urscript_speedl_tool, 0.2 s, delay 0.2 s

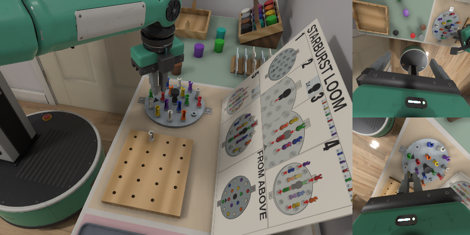R -28 415 484, 0 100 0, 84 0 54, 12. L -45 183 739, 0 100 0, -22 0 -98, 110. Camera 1302, 3 73 68, 100 -4 0

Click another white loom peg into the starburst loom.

speedl(in_tool([0.060, 0.063, 0.091, 0.00, 0.03, -1.05]), a=5) # right
rq_move(255) # right
speedl(in_tool([-0.001, -0.002, 0.000, 0.00, 0.00, 0.00]), a=5) # left
rq_move(0) # left
